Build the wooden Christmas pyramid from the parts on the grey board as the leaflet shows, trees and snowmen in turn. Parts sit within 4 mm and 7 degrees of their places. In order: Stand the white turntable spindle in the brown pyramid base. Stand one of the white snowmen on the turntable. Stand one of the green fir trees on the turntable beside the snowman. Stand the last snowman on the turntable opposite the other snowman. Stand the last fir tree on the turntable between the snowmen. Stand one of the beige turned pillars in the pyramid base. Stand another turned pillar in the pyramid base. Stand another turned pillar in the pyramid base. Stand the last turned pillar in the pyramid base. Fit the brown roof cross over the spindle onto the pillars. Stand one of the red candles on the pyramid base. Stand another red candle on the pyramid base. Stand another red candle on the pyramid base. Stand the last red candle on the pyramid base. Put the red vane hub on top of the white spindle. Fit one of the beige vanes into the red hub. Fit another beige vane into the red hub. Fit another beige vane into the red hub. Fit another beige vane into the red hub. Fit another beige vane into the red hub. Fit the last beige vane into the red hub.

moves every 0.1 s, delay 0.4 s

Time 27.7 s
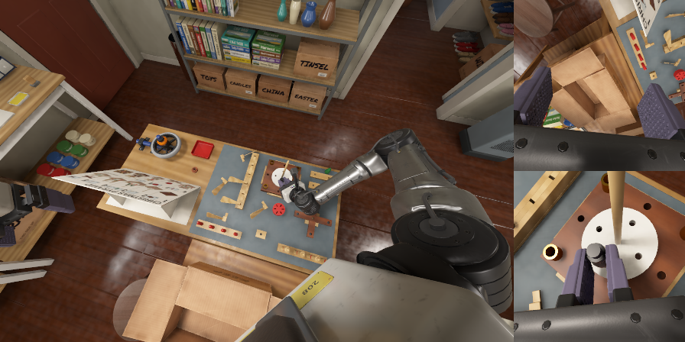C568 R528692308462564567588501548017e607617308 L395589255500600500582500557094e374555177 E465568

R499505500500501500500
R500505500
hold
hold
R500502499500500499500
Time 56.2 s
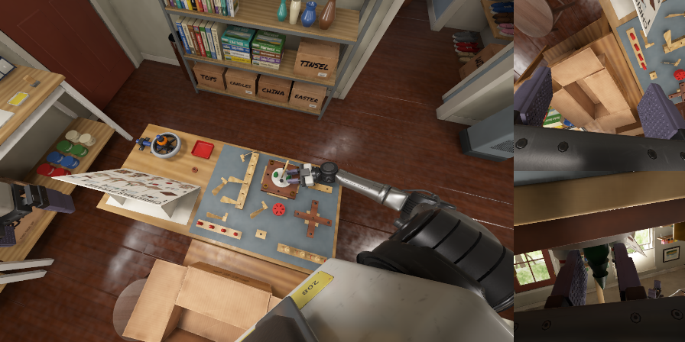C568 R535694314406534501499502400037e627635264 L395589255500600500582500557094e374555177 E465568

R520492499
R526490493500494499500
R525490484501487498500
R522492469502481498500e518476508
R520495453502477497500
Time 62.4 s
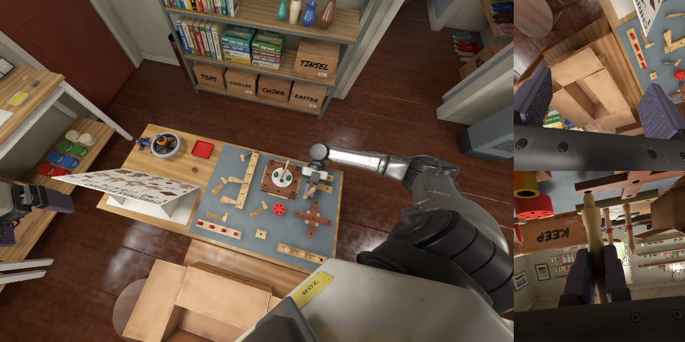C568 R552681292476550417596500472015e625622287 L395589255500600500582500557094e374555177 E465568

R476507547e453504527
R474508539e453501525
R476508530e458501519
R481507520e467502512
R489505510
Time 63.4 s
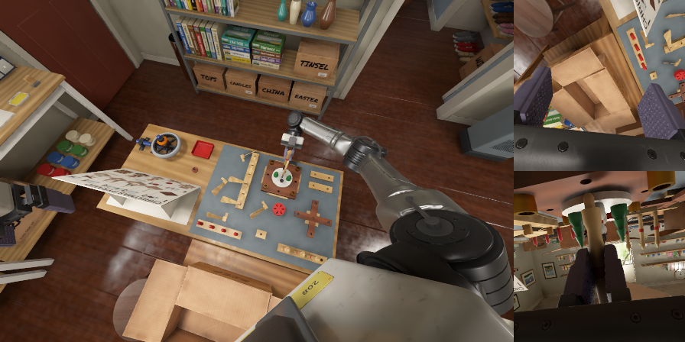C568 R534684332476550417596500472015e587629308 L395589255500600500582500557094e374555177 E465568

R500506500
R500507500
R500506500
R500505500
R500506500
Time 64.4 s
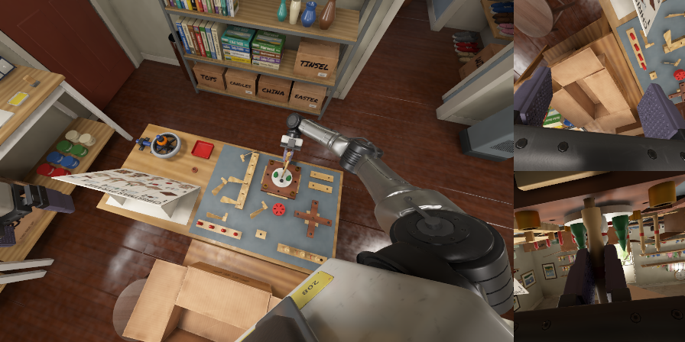C568 R535689332476550417596500472015e584630308 L395589255500600500582500557094e374555177 E465568

R500500500500500500524
hold
hold
hold
hold
hold
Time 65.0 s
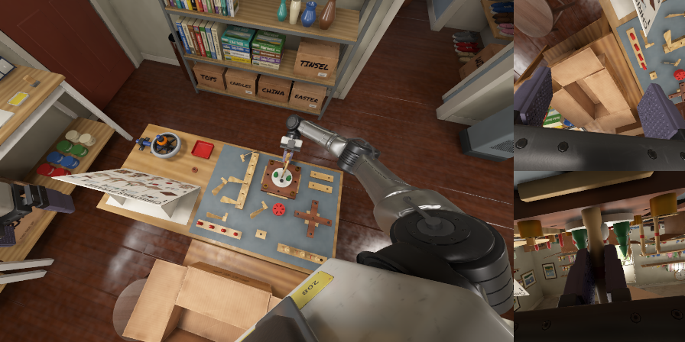C568 R534690332476550417596500472015e583631308 L395589255500600500582500557094e374555177 E465568

R501499501
R503495509
R506489518
R511486521500503500500
R517488515500505500500
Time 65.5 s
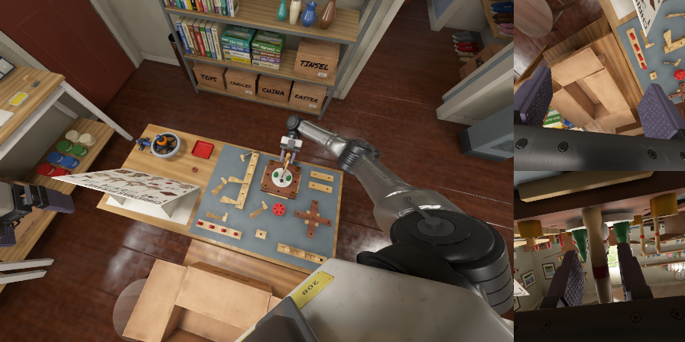C568 R534690332476550417596500472039e583631308 L395589255500600500582500557094e374555177 E465568

R528493498499507501500
R535496482499508501500
R537500466499508500500
R531500457500507500500e564492471
R522500449500506501500e558488471
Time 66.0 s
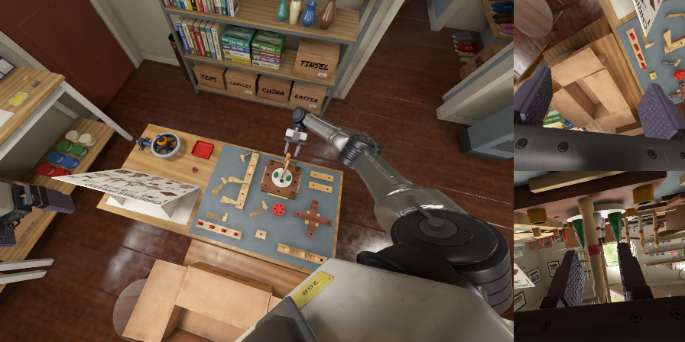C568 R540685339472550418595500468039e583628310 L395589255500600500582500557094e374555177 E465568

R517500446499505501500
R511501443499504500500
R506502442500504500500
R503501441500503500500
R501501441500502500500
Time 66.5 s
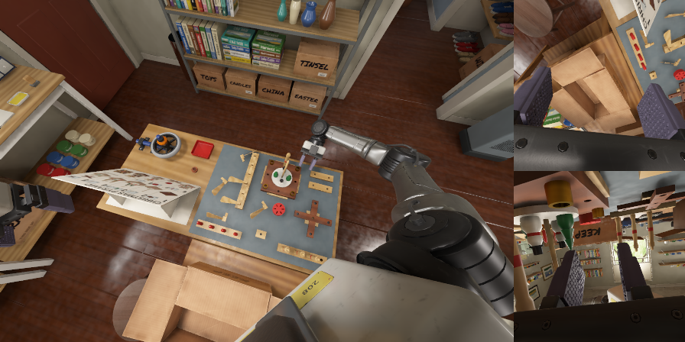C568 R555685319462549422590501456039e612625298 L395589255500600500582500557094e374555177 E465568

R499501441500502500500
R498501441500502500500
R499501441500502500500
R499501441
R500501440500501500500
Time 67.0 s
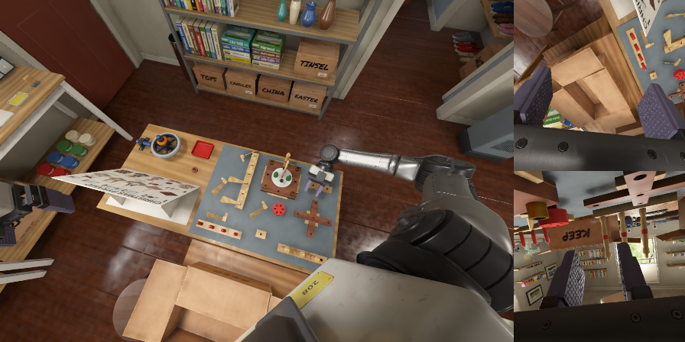C568 R557685293458550424588501452039e630617286 L395589255500600500582500557094e374555177 E465568

R500501441500501500500
R502501443500501500500
R502501447
R501500457
R500500469500501500500
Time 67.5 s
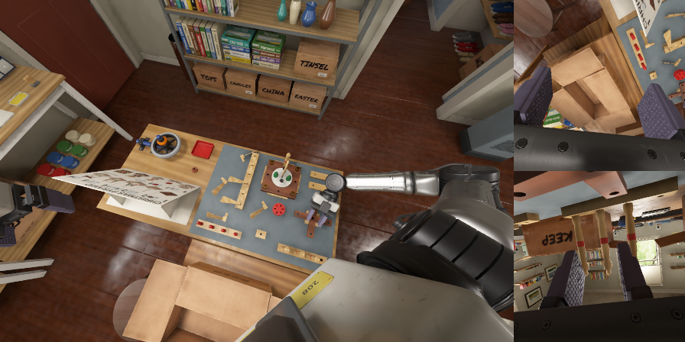C568 R557686259456550425586500449039e638612278 L395589255500600500582500557094e374555177 E465568

R500500484
hold
hold
hold
R498504495
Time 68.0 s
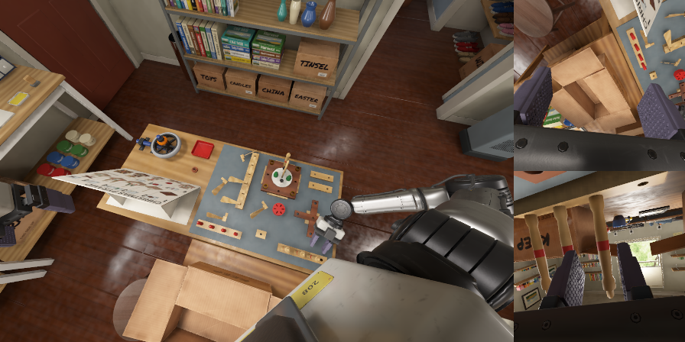C568 R557686237455550426585500448039e641612270 L395589255500600500582500557094e374555177 E465568

R495507490
R492510486
R491510486
R492509487
R494507489
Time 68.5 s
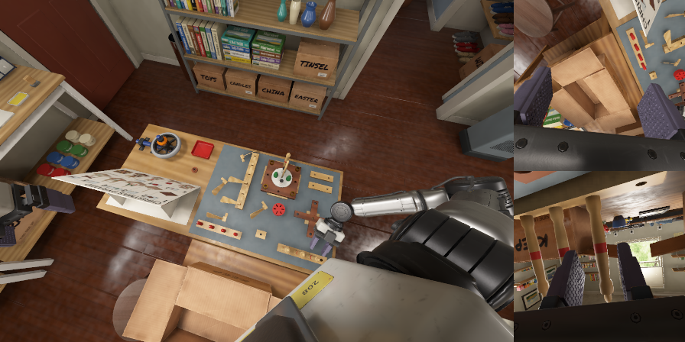C568 R556687235455550426585500448039e641613269 L395589255500600500582500557094e374555177 E465568

R496504494
hold
hold
hold
R500500500500500500461
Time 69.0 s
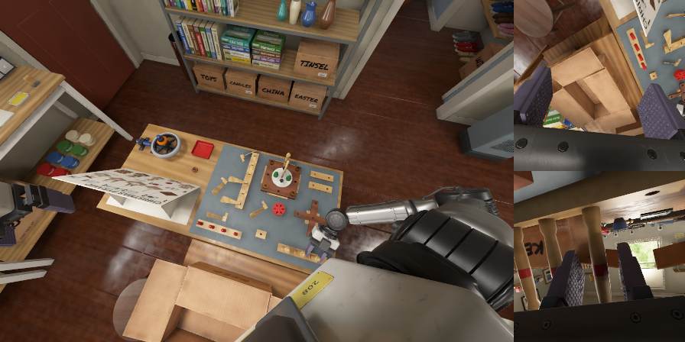C568 R553691229455550426585500448039e639619264 L395589255500600500582500557094e374555177 E465568

hold
hold
hold
hold
hold
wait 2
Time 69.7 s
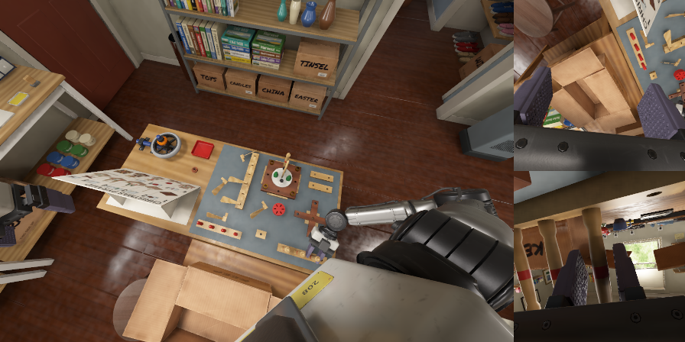C568 R552692229455550426585500448026e639620264 L395589255500600500582500557094e374555177 E465568

R500495500
R501486500
R501479502500501500500
R500477506499503500500
R498480516499506500500
R497487531500510500500
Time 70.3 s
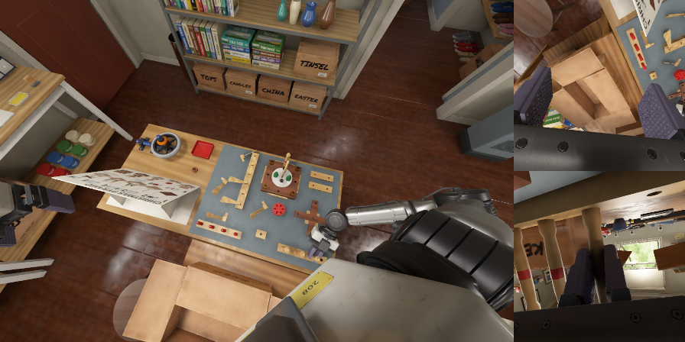C568 R552691228455550426585500448015e639620264 L395589255500600500582500557094e374555177 E465568

R497494543500512500500
R496499551500513500500
R495502555500513500500
R496503556500513500500
R496503556500513500500
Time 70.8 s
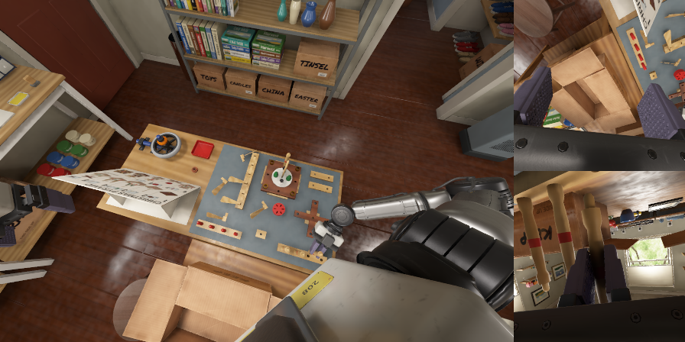C568 R552681235449550430581500441015e642611270 L395589255500600500582500557094e374555177 E465568

R496503556500514500500
R496504556500514500500
R496504556500515500500
R495504556500515500500
R495504556500516500500
